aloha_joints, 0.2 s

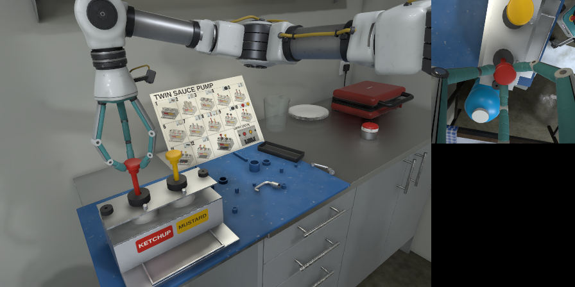R joints 80 54 -66 81 -99 105 99, 570 -321 239, 0 0 -100, -28 96 0, 30, tips 0 -19 197, 21 12 199, -17 11 197. Torso joints 497. Base. Camera 381 203 525, 1 -90 -43, -100 2 -6
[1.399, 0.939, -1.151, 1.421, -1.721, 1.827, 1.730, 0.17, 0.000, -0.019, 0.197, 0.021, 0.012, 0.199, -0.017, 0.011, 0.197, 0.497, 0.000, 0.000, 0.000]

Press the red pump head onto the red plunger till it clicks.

[1.406, 0.938, -1.150, 1.421, -1.718, 1.837, 1.731, 0.08, 0.000, 0.008, 0.188, -0.016, -0.009, 0.182, 0.017, -0.010, 0.182, 0.497, 0.000, 0.000, 0.000]
